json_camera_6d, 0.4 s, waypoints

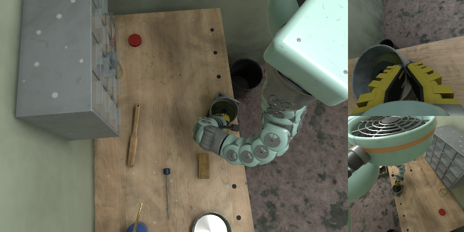R 211 30 1072, 58 -7 81, 12 99 0, 1. Camera 1980, 1 -26 -97
{"arm": {"position": [0.211, 0.030, 1.072], "rotation": [0.804, -0.099, -0.586, 0.122, 0.993, -0.001], "gripper": 0.001}}

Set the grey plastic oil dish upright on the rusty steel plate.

{"arm": {"position": [0.211, 0.030, 1.075], "rotation": [0.804, -0.098, -0.586, 0.122, 0.993, 0.001], "gripper": 0.000}}
